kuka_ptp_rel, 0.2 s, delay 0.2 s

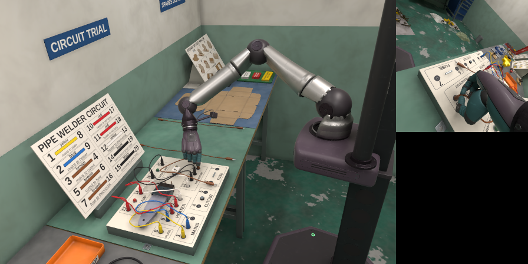R joints 16 68 51 79 -14 60 -102, 506 210 844, 0 0 -100, -59 81 0, 0, tips 18 36 106, 19 53 107, 7 44 65, -10 41 57, -22 41 52. Torso joints 679. Base. Camera -59 1083 1591, 46 -73 -50, -86 -50 -7

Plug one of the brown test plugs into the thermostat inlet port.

PTP_REL {A1 -0.07, A2 0.04, A3 -0.01, A4 -0.05, A5 0.00, A6 -0.01, A7 0.02}
SET_middle({middle_x 0.0, middle_y 1.1, middle_z -0.5})
SET_little({little_x -0.3, little_y 0.9, little_z -0.7})
